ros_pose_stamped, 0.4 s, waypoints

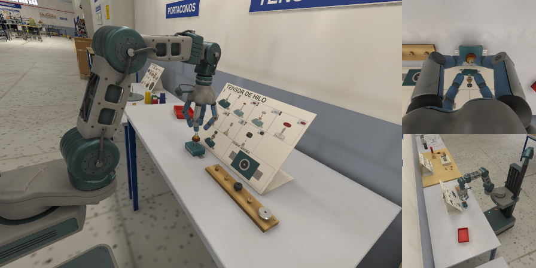R 585 -58 126, 0 0 -100, 80 61 0, 41, tips 0 -30 157, 30 0 157, 0 30 157, -30 0 157. Base. Camera 141 -557 415, 61 66 -44, 77 -63 12
pose: {position: {x: 0.5849, y: -0.0582, z: 0.1262}, orientation: {x: 0.444, y: 0.896, z: -0.002, w: 0.001}}
gripper: {position: 0.0410}
thumb: {thumb_x: 0.0000, thumb_y: -0.0302, thumb_z: 0.1571}
index: {index_x: 0.0297, index_y: 0.0000, index_z: 0.1575}
middle: {middle_x: 0.0000, middle_y: 0.0298, middle_z: 0.1570}
ring: {ring_x: -0.0300, ring_y: 0.0000, ring_z: 0.1574}
base: {forward: 0.0000, left: 0.0000, turn_left: 0.000}

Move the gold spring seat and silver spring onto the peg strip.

pose: {position: {x: 0.5856, y: -0.0533, z: 0.0738}, orientation: {x: 0.444, y: 0.896, z: 0.000, w: 0.000}}
gripper: {position: 0.0403}
thumb: {thumb_x: 0.0000, thumb_y: -0.0294, thumb_z: 0.1572}
index: {index_x: 0.0301, index_y: 0.0000, index_z: 0.1576}
middle: {middle_x: 0.0000, middle_y: 0.0293, middle_z: 0.1571}
ring: {ring_x: -0.0296, ring_y: 0.0000, ring_z: 0.1575}
